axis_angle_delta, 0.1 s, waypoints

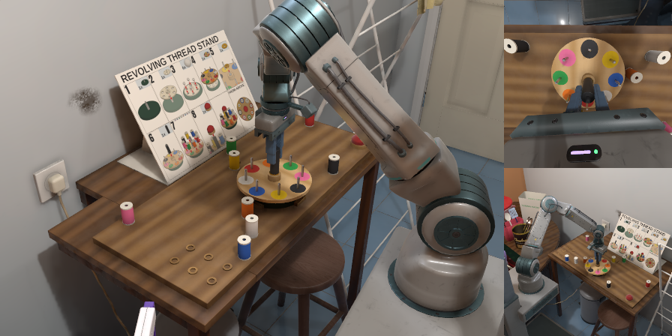R 493 -201 902, -1 0 -100, 1 100 0, 21. Camera -14 781 1580, 42 -73 -54, -86 -50 0

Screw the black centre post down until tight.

position: 0.0 0.0 -0.3; rotation: -0.01 0.00 -1.00 0.5; gripper: 1.5
